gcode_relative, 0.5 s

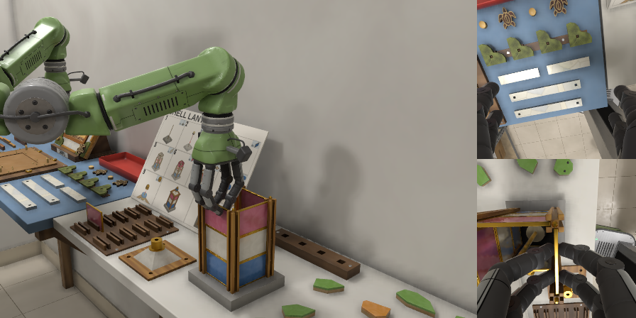R 534 -294 191, -1 1 -100, -98 -21 1, 1, tips 18 -8 146, 18 9 146, -18 8 147, -18 -8 147. L 359 401 224, 0 0 -100, 0 -100 0, 126, tips 18 74 147, 18 -74 147, -18 -74 147, -18 74 147. Base. Camera 158 -1080 561, 45 84 -30, 88 -47 1

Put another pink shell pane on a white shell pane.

T1 G91 G1 X0.0 Y0.0 Z0.0 A0.0 B0.0 C0.0 S11.1
T1 M100 (thumb) 0.0 -6.9 0.8
T1 M100 (index) 0.0 6.7 0.7
T1 M100 (middle) 0.0 7.1 0.7
T1 M100 (ring) 0.0 -7.3 0.9
